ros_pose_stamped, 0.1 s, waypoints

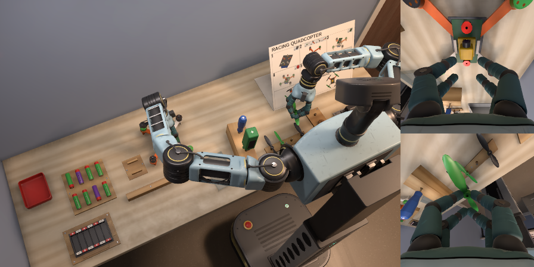R 302 -62 206, -24 26 -94, -71 -71 -2, 8, tips 19 -12 130, 19 12 131, -19 5 130, -19 -6 130. L 497 384 99, -5 -23 -97, 99 -14 -2, 36, tips 18 26 131, 19 -26 131, -19 -26 131, -19 26 131. Base. Camera -226 652 1477, 42 -24 -88, -44 -90 3
right_pose: {position: {x: 0.3023, y: -0.0620, z: 0.2055}, orientation: {x: -0.910, y: 0.374, z: 0.163, w: 0.075}}
right_gripper: {position: 0.0076}
right_thumb: {thumb_x: 0.0189, thumb_y: -0.0121, thumb_z: 0.1303}
right_index: {index_x: 0.0186, index_y: 0.0116, index_z: 0.1308}
right_middle: {middle_x: -0.0186, middle_y: 0.0055, middle_z: 0.1297}
right_ring: {ring_x: -0.0186, ring_y: -0.0056, ring_z: 0.1300}
left_pose: {position: {x: 0.4965, y: 0.3843, z: 0.0987}, orientation: {x: 0.748, y: 0.653, z: -0.096, w: 0.069}}
left_gripper: {position: 0.0355}
left_thumb: {thumb_x: 0.0183, thumb_y: 0.0257, thumb_z: 0.1312}
left_index: {index_x: 0.0186, index_y: -0.0260, index_z: 0.1308}
left_middle: {middle_x: -0.0186, middle_y: -0.0257, middle_z: 0.1309}
left_ring: {ring_x: -0.0186, ring_y: 0.0258, ring_z: 0.1312}
base: {forward: 0.0000, left: 0.0000, turn_left: 0.000}

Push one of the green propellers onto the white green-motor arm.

right_pose: {position: {x: 0.3853, y: -0.0345, z: 0.2645}, orientation: {x: -0.816, y: 0.547, z: 0.148, w: 0.114}}
right_gripper: {position: 0.0000}
right_thumb: {thumb_x: 0.0189, thumb_y: -0.0025, thumb_z: 0.1267}
right_index: {index_x: 0.0186, index_y: -0.0043, index_z: 0.1239}
right_middle: {middle_x: -0.0186, middle_y: -0.0079, middle_z: 0.1237}
right_ring: {ring_x: -0.0186, ring_y: 0.0081, ring_z: 0.1229}
left_pose: {position: {x: 0.4965, y: 0.3844, z: 0.0983}, orientation: {x: 0.752, y: 0.648, z: -0.097, w: 0.072}}
left_gripper: {position: 0.0354}
left_thumb: {thumb_x: 0.0183, thumb_y: 0.0259, thumb_z: 0.1304}
left_index: {index_x: 0.0186, index_y: -0.0262, index_z: 0.1308}
left_middle: {middle_x: -0.0186, middle_y: -0.0247, middle_z: 0.1310}
left_ring: {ring_x: -0.0186, ring_y: 0.0245, ring_z: 0.1308}
base: {forward: -0.0001, left: 0.0002, turn_left: 0.000}
